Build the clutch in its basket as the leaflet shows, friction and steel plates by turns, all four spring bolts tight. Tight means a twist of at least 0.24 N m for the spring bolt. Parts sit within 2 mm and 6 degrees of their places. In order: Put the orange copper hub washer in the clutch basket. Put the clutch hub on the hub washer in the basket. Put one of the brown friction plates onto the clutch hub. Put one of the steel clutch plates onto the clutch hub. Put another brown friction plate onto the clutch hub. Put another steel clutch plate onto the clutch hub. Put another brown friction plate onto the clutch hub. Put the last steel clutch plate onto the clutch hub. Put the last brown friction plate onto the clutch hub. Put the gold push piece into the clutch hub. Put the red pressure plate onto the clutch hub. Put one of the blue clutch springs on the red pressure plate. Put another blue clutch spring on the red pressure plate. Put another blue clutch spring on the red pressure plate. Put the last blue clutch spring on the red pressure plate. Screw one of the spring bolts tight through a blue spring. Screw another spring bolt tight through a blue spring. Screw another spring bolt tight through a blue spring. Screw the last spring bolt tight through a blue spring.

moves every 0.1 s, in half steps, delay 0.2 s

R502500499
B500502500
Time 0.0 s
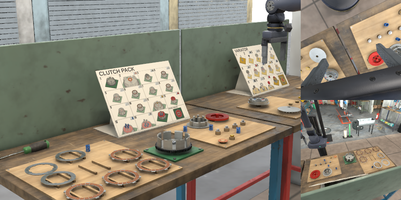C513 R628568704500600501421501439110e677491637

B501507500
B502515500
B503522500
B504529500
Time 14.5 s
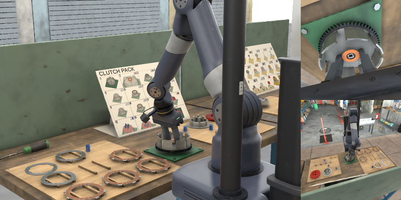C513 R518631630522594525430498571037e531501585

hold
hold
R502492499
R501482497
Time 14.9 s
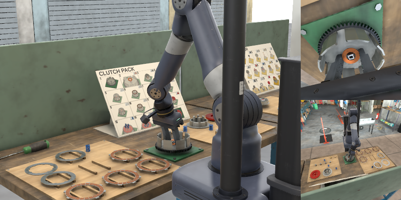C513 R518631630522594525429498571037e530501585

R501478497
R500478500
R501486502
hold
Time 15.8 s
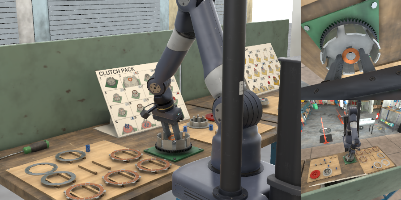C513 R518627630522595524430498571037e533499582

R500502500479500519500
R501502502478500521500
R502502499480500520500
R502500499484500515500
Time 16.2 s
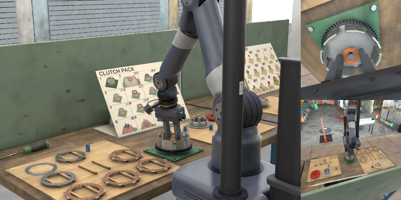C513 R518627630510599512430499571037e537499584

R500498500489500511500
R500500500494500507500
hold
hold
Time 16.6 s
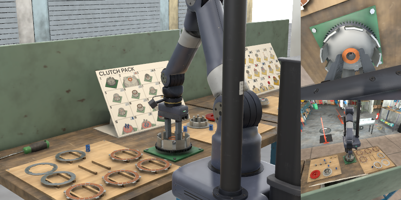C513 R518627630500600501430499571037e540499587

hold
R502506499503500501500
R500514500506500500500
R500516500
R500512500
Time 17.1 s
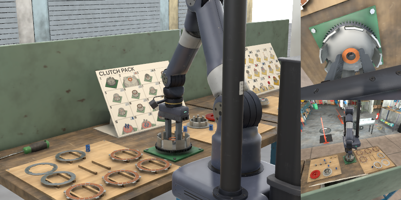C513 R518629630499600502430498571037e540499587

R502512499501500502500
R502510499
R502506499
hold
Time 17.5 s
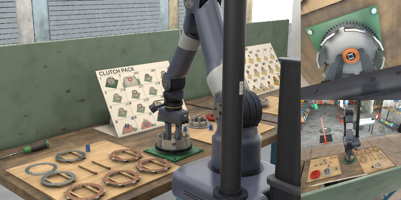C513 R518632630499600504430497571037e539500589

hold
R502500499500500500510
hold
hold
hold
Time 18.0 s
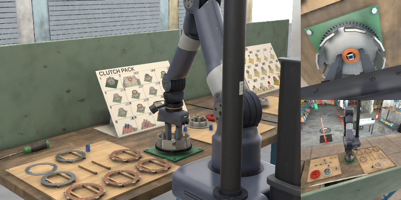C513 R518632630499600504430496571045e539501590

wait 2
R502480499
R503460501
R504448509
R509450522500500500540
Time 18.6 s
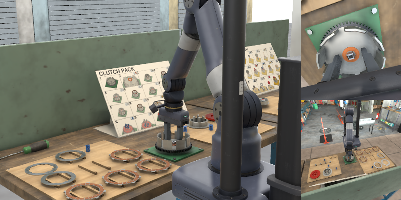C513 R518629630499600504430497571047e540499587

R520466548500500500540
R530482574499500498539
R536492589497500499500
R538494593
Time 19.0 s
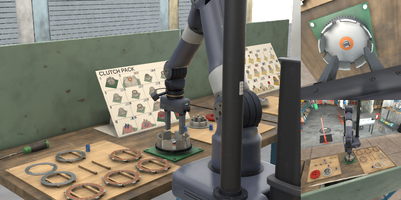C513 R520621636499600504430496571062e544497584

R540498594
R540500594
R540500594500500500500
R538498595
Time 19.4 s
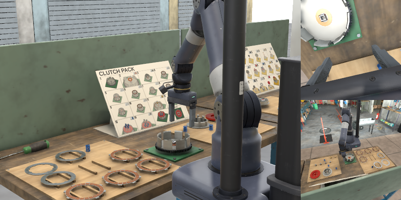C513 R528620655499600502430498571092e546502595

R538500595
R540500594499500498500
R540500594
R538502595
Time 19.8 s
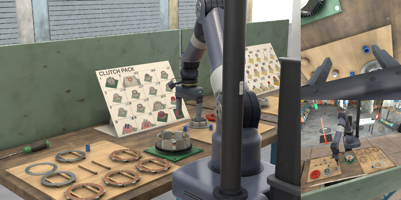C513 R537620676499600502430498571092e550511608

R538504593500502500500
R537508584
R527512565
R518514540
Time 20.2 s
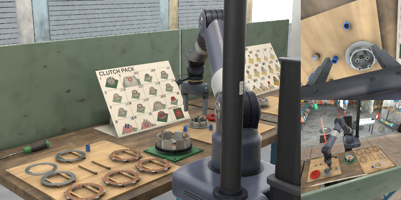C513 R546620696500600500430500572092e553523621

R509508518
hold
hold
R499498498
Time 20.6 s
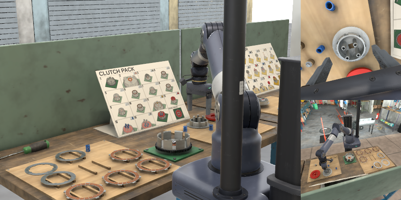C513 R550623707500600500430500572092e555533628

R499502498
R499526498
R499550498
R499554498
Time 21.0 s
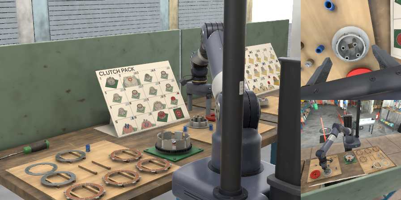C513 R550624707500600501430500572092e555533628

R499542498
R499522498
hold
hold
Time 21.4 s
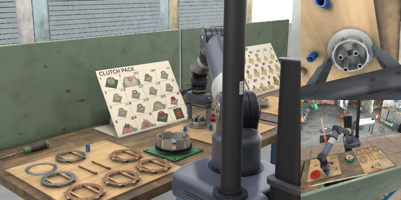C513 R550634707500600501430500572092e555538630

R501498497500500500477
hold
hold
hold
